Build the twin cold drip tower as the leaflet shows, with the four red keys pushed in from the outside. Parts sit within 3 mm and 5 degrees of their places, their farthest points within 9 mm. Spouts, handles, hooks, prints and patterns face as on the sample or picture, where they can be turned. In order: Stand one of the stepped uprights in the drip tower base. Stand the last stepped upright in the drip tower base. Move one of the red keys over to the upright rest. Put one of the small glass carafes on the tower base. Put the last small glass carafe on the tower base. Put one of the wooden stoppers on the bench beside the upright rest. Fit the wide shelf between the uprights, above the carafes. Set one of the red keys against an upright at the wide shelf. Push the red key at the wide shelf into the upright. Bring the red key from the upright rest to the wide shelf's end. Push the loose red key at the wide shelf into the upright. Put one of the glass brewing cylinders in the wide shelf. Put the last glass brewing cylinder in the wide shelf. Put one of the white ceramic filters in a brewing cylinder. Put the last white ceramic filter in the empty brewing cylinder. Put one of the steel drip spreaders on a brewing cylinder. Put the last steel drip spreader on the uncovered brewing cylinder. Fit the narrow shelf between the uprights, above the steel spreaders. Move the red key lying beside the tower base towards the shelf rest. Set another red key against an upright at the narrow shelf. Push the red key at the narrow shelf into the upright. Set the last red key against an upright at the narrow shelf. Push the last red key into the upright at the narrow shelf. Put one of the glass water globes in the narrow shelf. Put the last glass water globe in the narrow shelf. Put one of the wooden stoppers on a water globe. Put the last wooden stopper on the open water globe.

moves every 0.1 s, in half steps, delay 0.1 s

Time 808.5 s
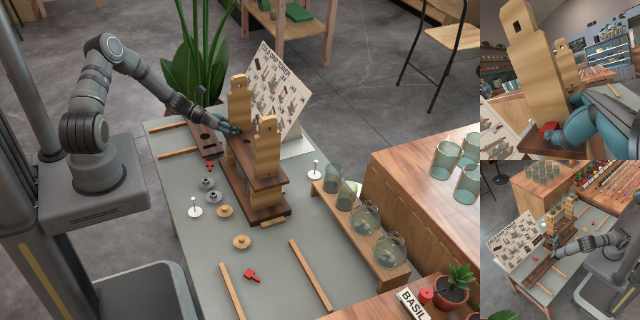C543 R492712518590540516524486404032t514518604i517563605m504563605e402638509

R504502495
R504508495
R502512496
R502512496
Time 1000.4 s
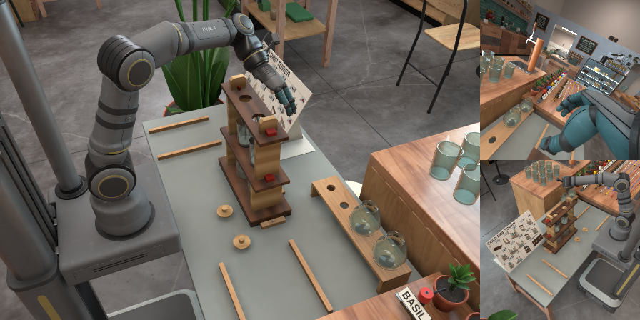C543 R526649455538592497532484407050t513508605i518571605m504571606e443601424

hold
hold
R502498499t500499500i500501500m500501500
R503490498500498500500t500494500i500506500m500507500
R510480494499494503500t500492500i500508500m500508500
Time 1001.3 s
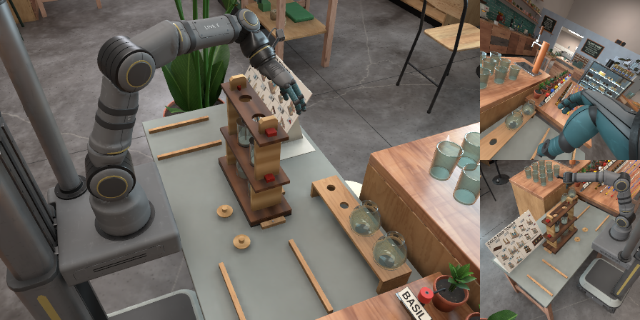C543 R533646452534594499543484411066t513500605i518579605m504578606e445601423

R603558455492458514500
R602570456493456516500
R595576457492456514500
R592578459494456513500
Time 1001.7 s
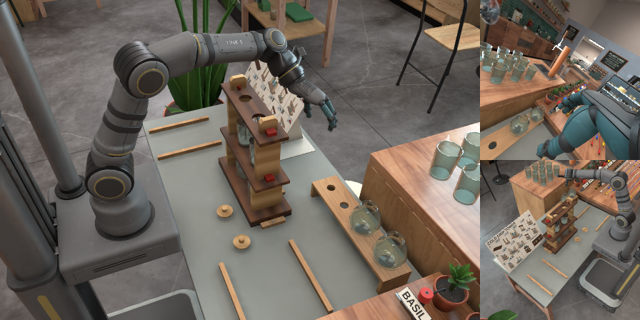C543 R548655445526597502563485424066t513500605i518579605m504579606e451603421

R589580461492456514500
R585582463493456516500
R583586464493456516500
R582590465495456515500
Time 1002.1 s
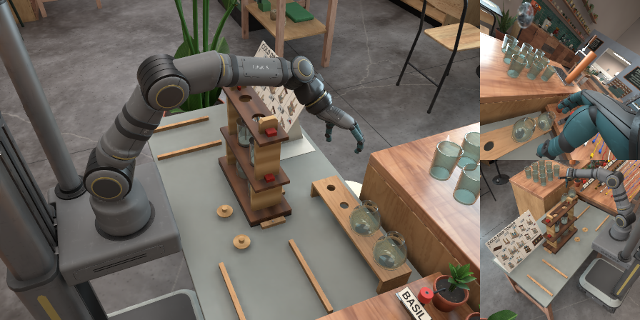C543 R564670438515599503583489445066t513500605i518579605m504579606e464611418

R580596466495456515500
R578602467494456513500
R573610470494456513500e576596467
R564614474494460513500e569604471
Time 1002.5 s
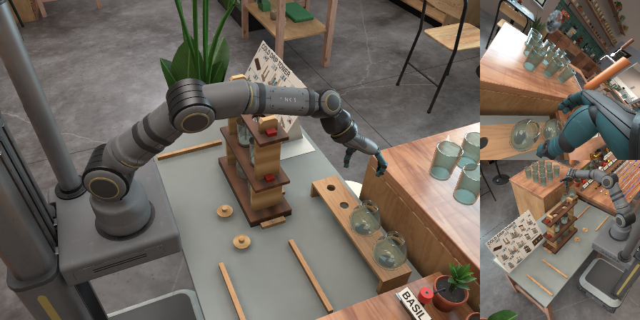C543 R576685433506600502594495466066t513500605i518579605m504579606e473620414

R546610479494470510500
R528600488497482507500
R513574495
R503550498500496500500
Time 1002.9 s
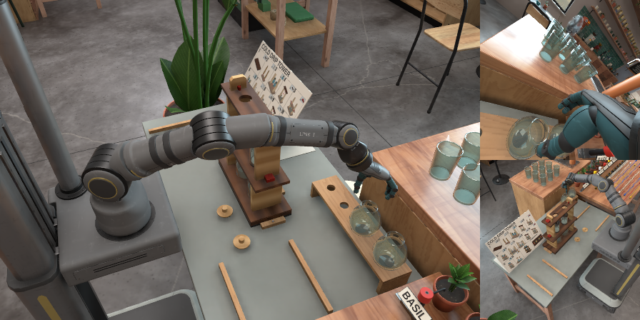C543 R583703430500600500598500482066t513500605i518579605m504579606e483636411

R502526499
hold
R500502500
hold
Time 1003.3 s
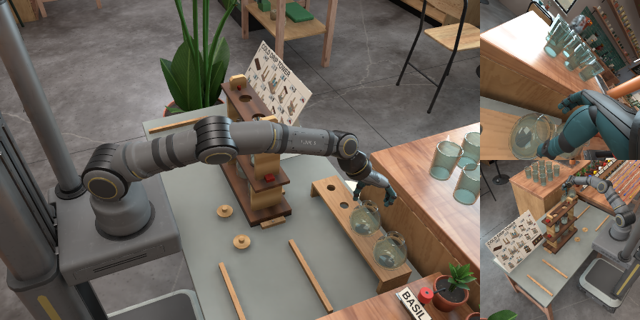C543 R584708430500600500599500483066t513500605i518579605m504579606e485639411

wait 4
R498500501
hold
hold
R500498500
hold
hold
R500508500
R500518500
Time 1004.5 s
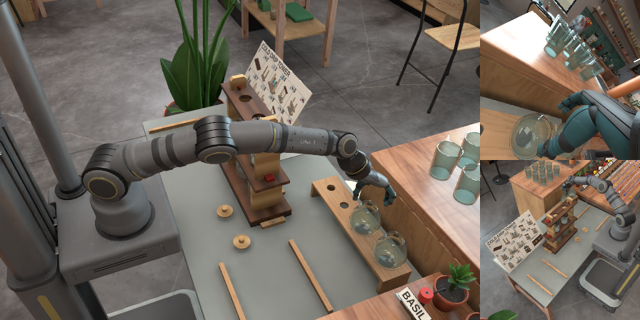C543 R583708430500600500599500483066t513500605i518579605m504579606e485639411

R500530500
R500534500
R499534498
R499528498
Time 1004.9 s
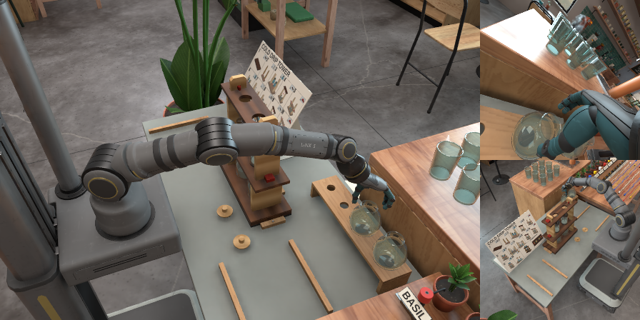C543 R583713430500600500599500483066t513500605i518579605m504579606e486641411

hold
hold
hold
R500500500t500502500i500498500m500498500
